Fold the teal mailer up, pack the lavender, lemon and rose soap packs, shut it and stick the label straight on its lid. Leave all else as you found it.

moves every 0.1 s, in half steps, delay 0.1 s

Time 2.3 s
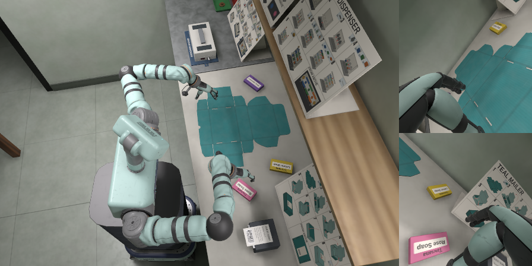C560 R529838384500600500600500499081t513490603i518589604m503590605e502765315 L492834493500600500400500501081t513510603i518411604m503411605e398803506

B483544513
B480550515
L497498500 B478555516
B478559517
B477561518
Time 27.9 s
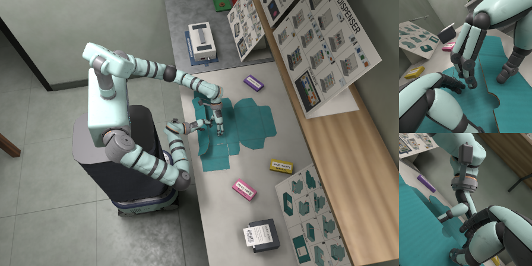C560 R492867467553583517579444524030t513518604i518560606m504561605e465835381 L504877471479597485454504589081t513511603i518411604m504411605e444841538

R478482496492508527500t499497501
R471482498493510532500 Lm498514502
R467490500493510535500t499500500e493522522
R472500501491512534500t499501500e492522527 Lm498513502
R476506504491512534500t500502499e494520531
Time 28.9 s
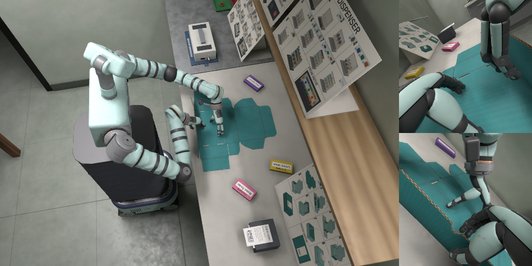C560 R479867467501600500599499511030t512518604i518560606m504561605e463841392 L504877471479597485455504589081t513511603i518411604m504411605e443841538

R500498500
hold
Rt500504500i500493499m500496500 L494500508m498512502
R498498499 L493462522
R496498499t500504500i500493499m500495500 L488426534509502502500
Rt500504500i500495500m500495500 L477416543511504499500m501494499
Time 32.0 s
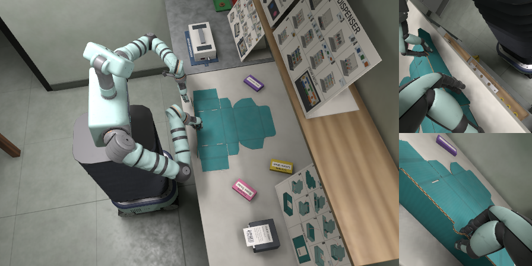C560 R479868467501600500599499510000t512532604i518541605m501542604e463841392 L463863521505591540475462589081t513511603i518411604m503411605e416825583

L550496504498496509500
L551496494498496509500
R497510498500500503500 L549496483499496507500e545508469
Ri497475485 L545496472498496506500
L537496463497496508500
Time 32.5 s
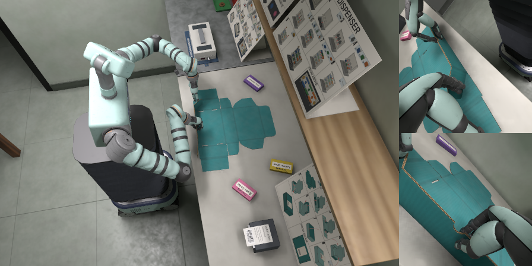C560 R479868467500600500599500510000t512533604i518542605m501542604e463841392 L476863521496592538475462589081t513511603i518411604m504411606e425825577

L526496457498496509500m499499499
L515496451498496506500m500498499
L508498448498496506500
L495498448498498506500
L483496451498498506500
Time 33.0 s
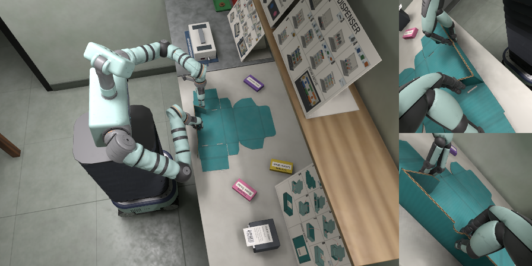C560 R479868467500600500599500510000t512533604i518542605m501542604e463841392 L483863509487593536475462589081t513511603i518411604m503410605e436825568

L473496456498498506500m500501500
L467498464498498506500
L476498479
L489498491
L495498496499500502500i503497499
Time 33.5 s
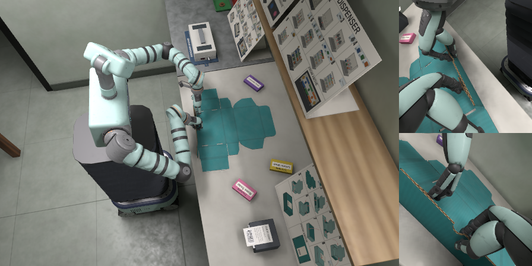C560 R479868467500600500599500510000t512532604i518541605m502542604e463842392 L477863499482592534475462589081t513511603i515413604m503410605e439825564

Ri497477486m503491495
Li504496498
Li504497499
Li504499500
Li504501501
Li505502501
Li505503501
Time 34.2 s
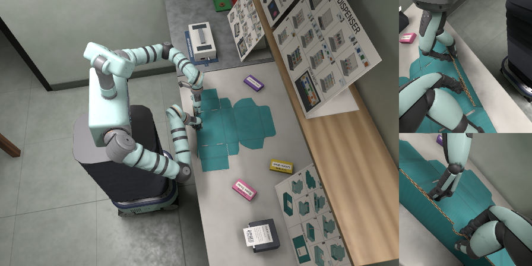C560 R479868467500600500599500510000t512531604i518540605m502541604e463842392 L476863499482592534474462589081t513511603i515414604m503410605e439825564

Li505503501
R501508498 Li505504501
Li505505501
Li505506502
L505494507500502500500i505506502
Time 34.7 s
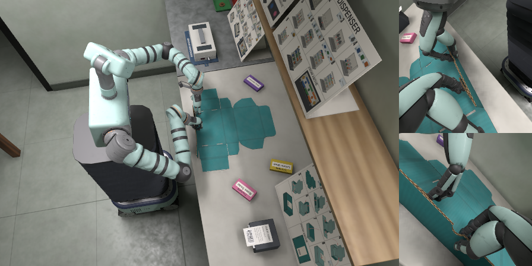C560 R479868467500600501599500510000t512531604i518540605m502541604e463842392 L476863499482592534474462589081t513511603i517416605m503410605e439825564

L518490516500504497500i505506502e500502500
L521478519i503504501
L516464515501502498500i502501500
L511450511502502497500
L507444508i500499499
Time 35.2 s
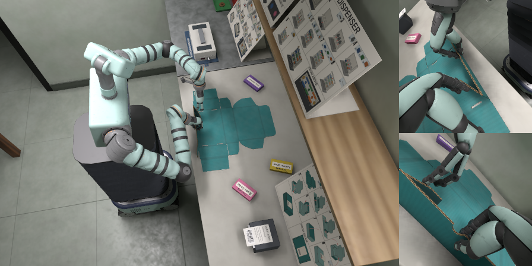C560 R479868467500600500599500510000t512531604i518540605m502541604e463842392 L481857503484593534474463589081t513511603i522421607m503411605e440822565

L503460505i497493499
L500482503i496491498
Li496492498
hold
hold
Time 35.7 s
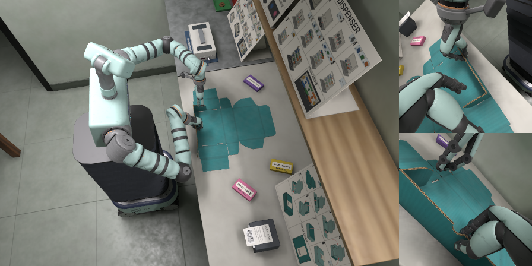C560 R479868467500600500599500510000t512531604i518540605m502541604e463842392 L481850504485593535475462589081t513511603i518414605m503411605e441816567

hold
L500500497
L502500497
hold
hold
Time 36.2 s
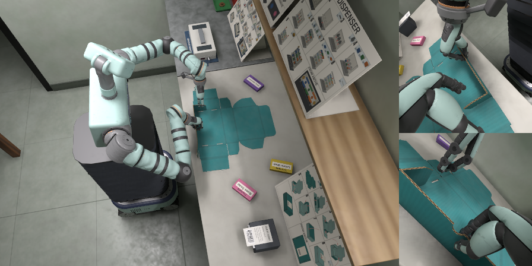C560 R479868467500600500599500510000t512531604i518540605m502541604e463842392 L482851504485593535475462589081t513511603i517413605m503411605e442816566

L509498507502474504500t500498500i500501500m500503500
L521496519503450505500t500493501i500507500m500509500
L524496524505442507500t500488501i500511500m500513500e497488508
L523496526505440507500t500485501m500513501
L523498526505440507500t500486500i500509499m500513500
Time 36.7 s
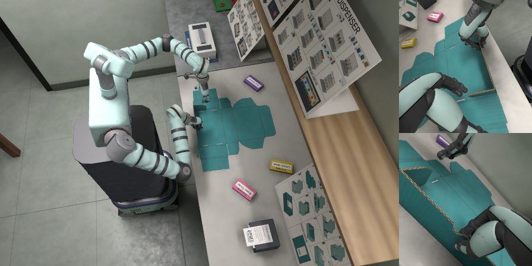C560 R479868467500600500599500510000t512531604i518540605m502541604e463842392 L485850508468591529446458573068t513502604i517423606m503421605e441814567

L523498526503442505500t500496500i500502500m500502500
L523496526503442505500t501484499i500512500m500506499
L521496524505442507500t500496500i500504500m500504500
L523496526505442507500t500489499i500507500
L523496526505442507500t499503500i500499500
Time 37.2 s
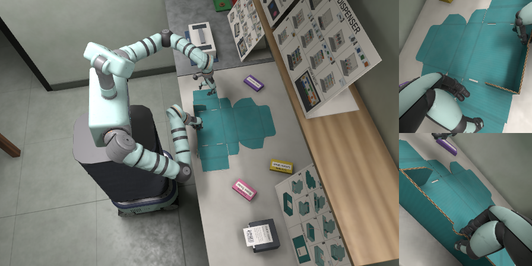C560 R479868467500600500599500510000t512531604i518540605m502541604e463841392 L491850515451587509418451531042t513486604i517433605m503431605e441808570

L521496524505440507500
L520496526505440507500e503488500
L520496526503442505500t500502500
L520498526503442505500
L520502526505444507500
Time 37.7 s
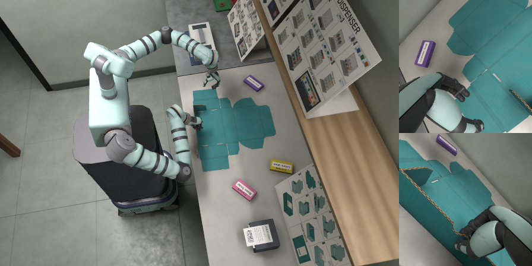C560 R479868467500600500599500510000t512531604i518540605m502541604e463842392 L497850521448584482418445481044t512489604i517432605m503432605e442803570

R497508498 L520508526505450507500
R497498498 L523526526503464505500
R497488498 L525548527502476501500
R498480499 L521560524
R498472499m503490494 L518562519501498498500
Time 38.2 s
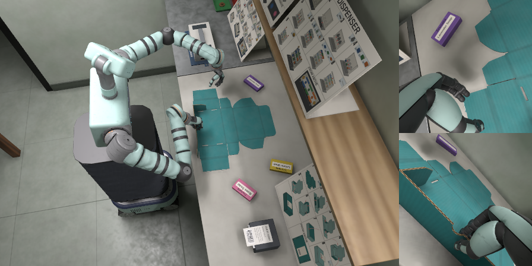C560 R479867467499600500599501510000t512531604i518540605m502541604e463841392 L505858529454582466434442452044t512489604i517432605m503433605e443803569

R497468498 L510554510
R497468498 L503542505
R497468500 L499536502
R497472500e519470505 L497530498
R498482499 L491516493
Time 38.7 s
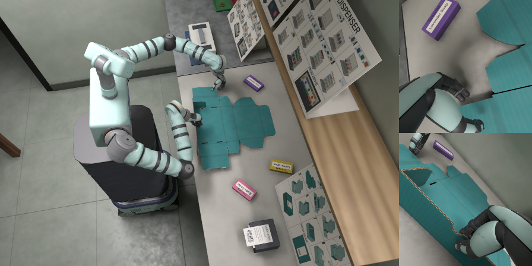C560 R479859467500600500599500510000t512531604i518540605m502541604e466838394 L507872531454582466434443452044t512489604i517432605m503433605e443811566

L481504488
L478498486
R496496499 L480496484
L481496485
L483496486
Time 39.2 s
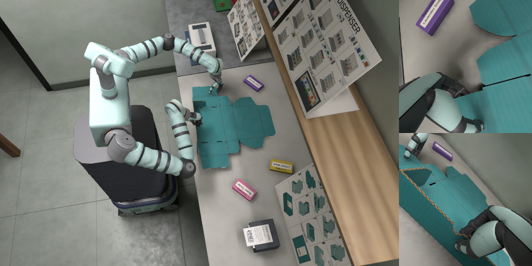C560 R479858467499600500599500510000t512531604i518540605m502541604e468835394 L503873528454582466433443452044t512489604i517432605m503433605e442812568

R498508499e501498496 L489496491
R498520499e497504495 L495494496
R497524498
R497524498
R498524499 L498494499i501501500
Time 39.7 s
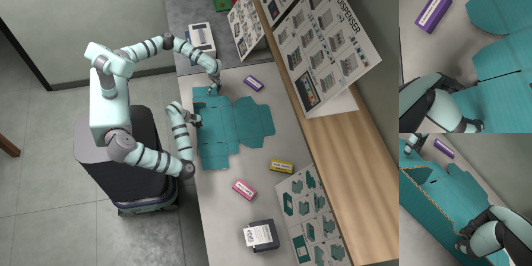C560 R479863467499600500599501510000t512531604i518540605m502541604e467836393 L501873527454582466434443452044t512489604i517432605m503433605e441812569

R497522500
R496518499
R497514498 L498494499
R498510499
R500508497
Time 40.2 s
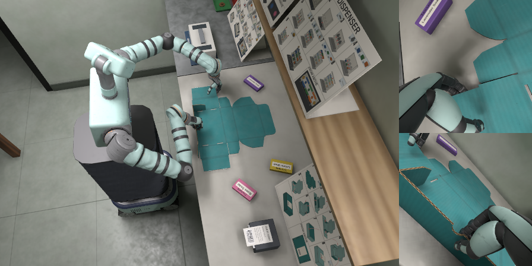C560 R479868467500600500599500510000t512531604i518540605m502541604e465839392 L501872527454582466434443452044t512489604i518432605m503433605e441811569

R498510496
Li499502500
hold
hold
R498508499
hold
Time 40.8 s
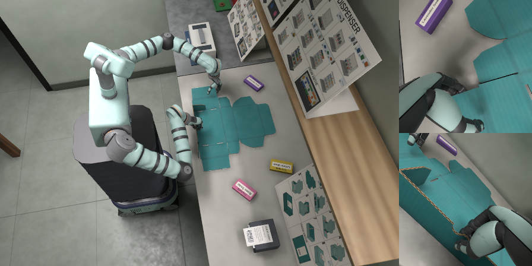C560 R479868467500600500599500510000t512531604i518540605m502541604e465839391 L501872527454582466434443452044t512489604i518433605m503433605e441811568

L498494499
R497508498
hold
L498496499i500501500
hold
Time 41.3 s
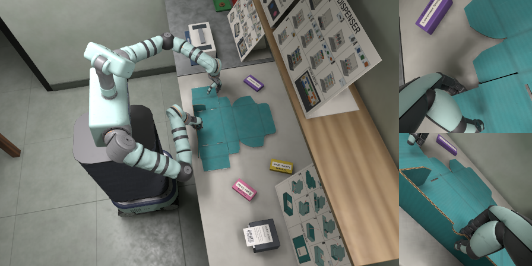C560 R479868467500600500599500510000t512531604i518540605m502541604e465839392 L501872527454582466434443452044t512489604i518432605m503433605e441811568

hold
L494474501500496500500
L490452500
L495446491500498500500
L500446480
Rt506534480m502489493 L503448470
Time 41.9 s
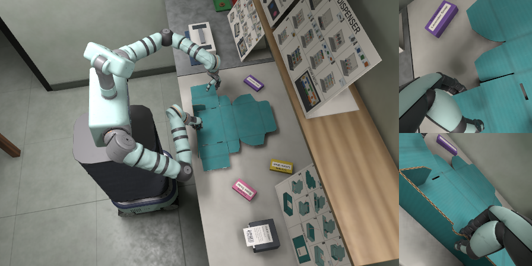C560 R479868467500600500599500510000t512531604i518540605m502541604e465839392 L500863526455582465434443450044t512489604i518432605m503433605e441807570

L506452464
L506456459
L505460455
L505466451
L507472449
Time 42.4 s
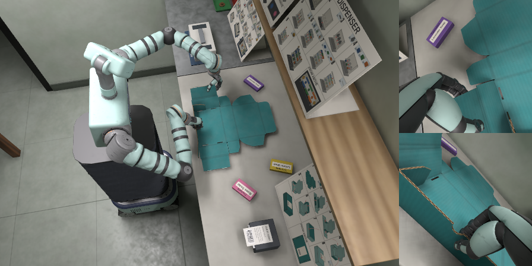C560 R479868467500600500599500510000t513532604i518540605m505541604e465839392 L501851515455582465435443450044t512489604i517432605m503433605e446799566

L504480452
L504486462
L502490478i500502499
L498498496
L496508522
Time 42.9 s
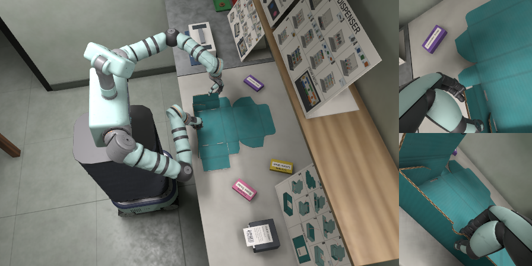C560 R479868467500600500599500510000t513532604i518540605m505541604e465839392 L502848506455582465435443450044t512489604i517433605m503433605e450796559

L495516545i501501500e483520525
L499520553e481524524
L507524549i501500501
L525522543
L541520535
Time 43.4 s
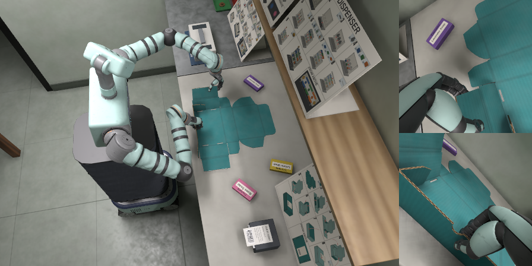C560 R479868467500600500599500510000t513532604i518540605m505541604e465839391 L503853518455582465435443451043t512489604i518434605m503433605e446801565

L553514529i500499500
L557510522i499499500
L535504510
hold
hold
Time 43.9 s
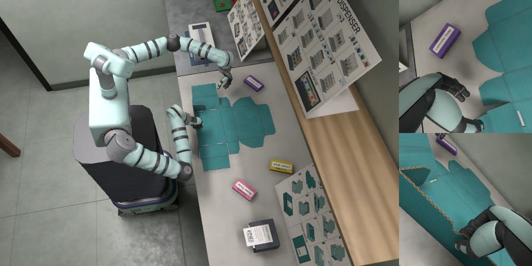C560 R479868467500600501599500510000t513532604i518540605m505541604e465839392 L515857524454582465435442451044t512489604i518433605m503432605e451804558

L498498499
hold
Rt507534480m500488492
hold
L500500500
Rm501490494
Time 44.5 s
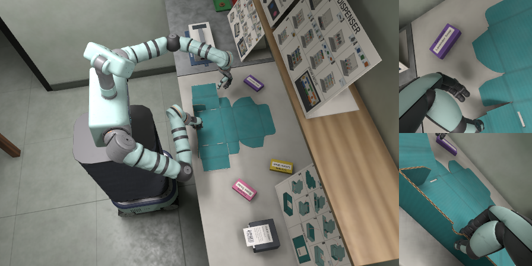C560 R479868467500600500599500510000t513531604i518540605m504541603e465839391 L515857524455582465435443450044t512489604i517433605m503432605e451804558

hold
hold
L505480468
L510470445
R497498498 L518494458
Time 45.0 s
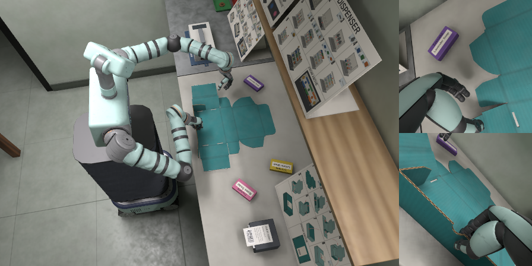C560 R479868467500600500599500510000t513532604i518540605m503541604e465839391 L516854520455582465434443451044t512489604i517433605m503432605e452803556

R498488499 L521526483
R500480500 L522548504
R497472500 L518558516
R496468499 L507552513
R496468499 L501542506
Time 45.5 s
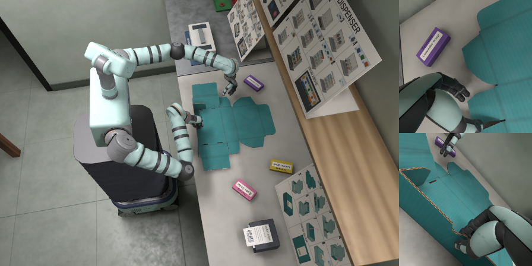C560 R479864467499600500599501510000t513532604i518540605m503541604e466838392 L522865518454582465435442451044t512489604i517433605m503432605e456807547

R496468499 L500534503
R498470499 L496530499
R500480500 L488516493
L480502487
L478498486
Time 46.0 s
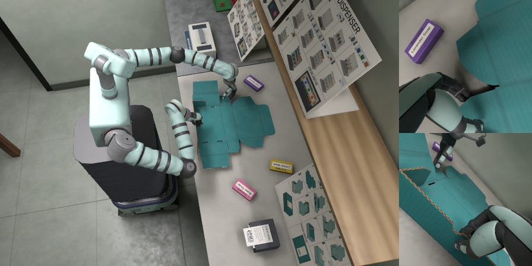C560 R479858467499600500599501510000t513532604i518540605m503541604e469833393 L521873517455582465435443451044t512489604i517433605m503432605e455812545

R496498499 L478496486
R497508498 L485496490
R498520499 L492496497
R498526499 L497494498
R497524500
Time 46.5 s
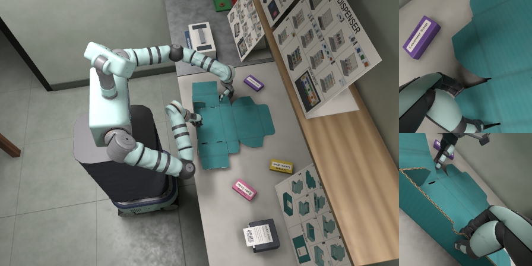C560 R479861467499600500599501510000t513532604i518540605m503541604e468835393 L518873515455582465435443450045t512489604i517431605m503432605e454813549

R497524500
R497522500 Li501502500
R497516500 L497494498i501503500
R498512499
R498510499 L497494500
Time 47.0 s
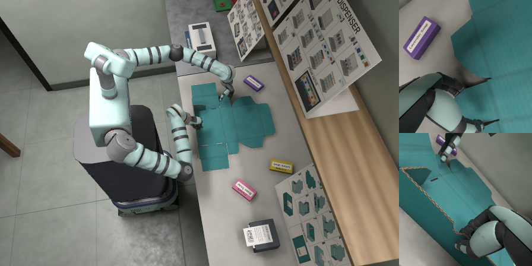C560 R479868467499600500599501510000t513532604i518540605m503541604e465839392 L518872515455582465435443450045t512489604i518431605m503432605e454812549

R498508499 Li500504499
R498508499 L498496499
R498508499
Li499503500
hold
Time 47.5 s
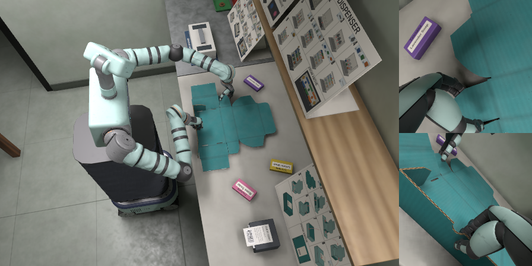C560 R479868467500600500599500510000t513532604i518540605m503541604e464839391 L518872515455582465435443450044t512489604i518433605m503432605e454812548

Li499502501
Rt506534481 L497490498500498500500
L494478495
L496470489500498500500
L498468483
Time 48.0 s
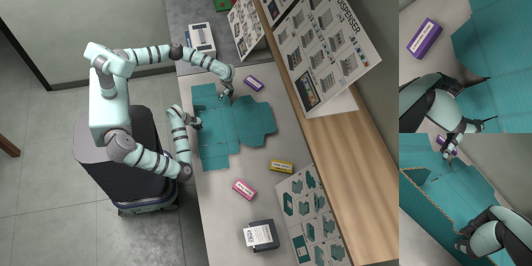C560 R479868467500600500599500510000t513532604i518540605m503541604e464839392 L517869514455582465435443450044t512489604i518431606m503432605e454811549

L500470477
L504472472i500503500
L505476468
L503482464
L505486461
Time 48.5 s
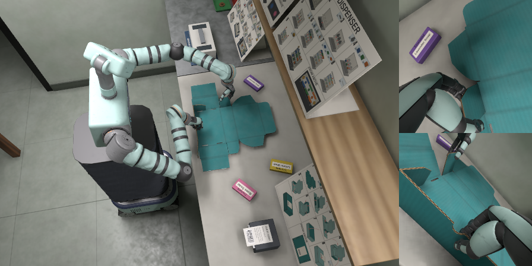C560 R479868467500600500599500510000t513532604i518540605m503541604e464839392 L518863507455582464435443449043t512489604i517433606m503432605e456808546

L506494457
L505502455
L503510457i500501499
L504518460
L504526465i501499499
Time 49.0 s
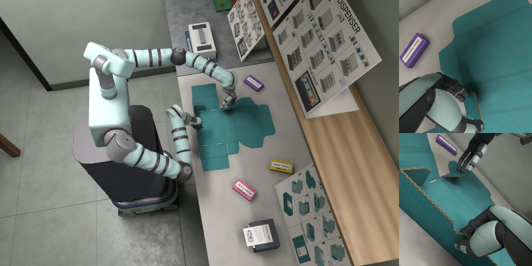C560 R479868467500600500599500510000t513532604i518540605m503541604e464839392 L520864496455582464435443450043t512489604i517435605m503432605e459807537

L501530473
L500532480i501498500
L501522488
L499508494i500498501
hold
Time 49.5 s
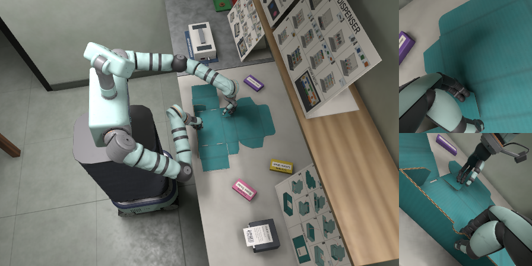C560 R479868467500600501599500510000t513532604i518540605m503541604e464839392 L521871490455582464436443450043t512489604i518434605m503432605e459811529

hold
hold
Li500498500
hold
Li500497500
Li500497501
hold
Li500496501
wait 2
L497500500
L496490505i500495500
L496472515
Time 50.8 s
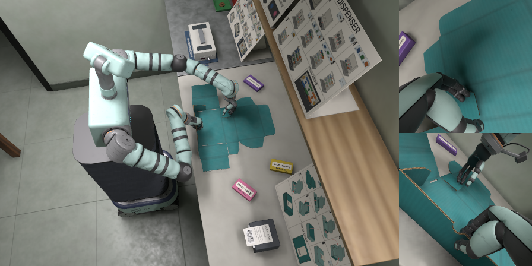C560 R479868467500600501599500510000t513532604i518540605m503541604e464839392 L521871490456582464435443449043t512489604i518434606m503432605e459811529

L496454518
L495448516i500499499
R496504499 L495446516i500502499
R496498499 L496444515i500503500
R498496499 L498458509
